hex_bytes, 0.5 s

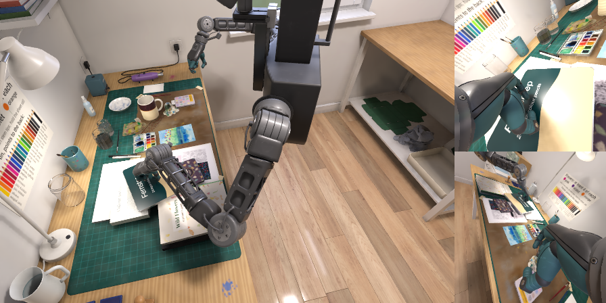R -180 687 1183, 0 100 -1, -59 -1 -80, 30, tips 16 16 107, 16 78 107, 6 44 74, -10 40 66. L -370 860 624, 1 100 0, 98 -1 -22, 16, tips 17 -25 106, 17 -69 108, 6 -44 74, -10 -40 66. Base. Camera 1678, -3 75 67, 100 5 0

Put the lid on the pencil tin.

7D273181A7F17FB782B058008008008008008008008008008008008008247FE83D800800800D5F800800800800800800800800800800800800800800800
